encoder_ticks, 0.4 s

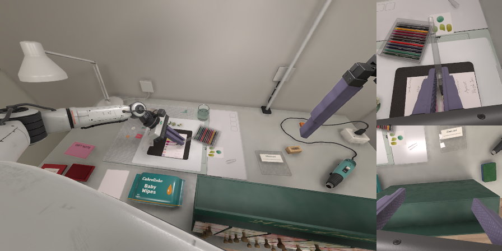R joints 123 47 -95 108 -63 101 -117, 390 -201 399, 0 0 -100, 0 -100 0, 128. L joints 52 57 -78 86 -69 43 -67, 495 198 50, 19 -64 -75, -96 -28 -1, 11. Torso joints 395. Base. Head 21 49. Camera 143 28 612, 62 24 -75, 36 -93 0
3443,2580,971,3277,1336,3200,719,128,2640,2694,1159,3030,1268,2540,1282,11,395,0,0,2048,2286,2602

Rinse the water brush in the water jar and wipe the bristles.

3443,2580,971,3277,1336,3200,719,128,2638,2723,1170,3043,1282,2554,1268,9,395,0,0,2048,2285,2602
